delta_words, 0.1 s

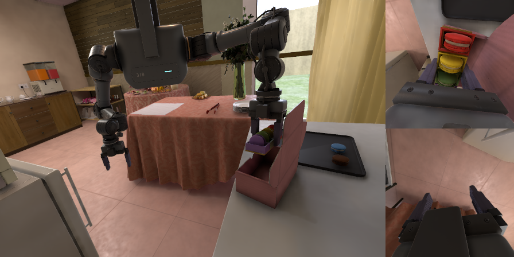R -424 456 749, 0 100 0, -99 0 -13, 94. L 202 258 496, -4 99 -9, 76 -3 -65, 56. Base. Camera 1184, -4 37 93, 99 11 0

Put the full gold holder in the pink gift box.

R right 0 tipaway 0 L left 10 down 13 near 24 tipaway 4 cw 2 tipright 2 close 4 B500500500
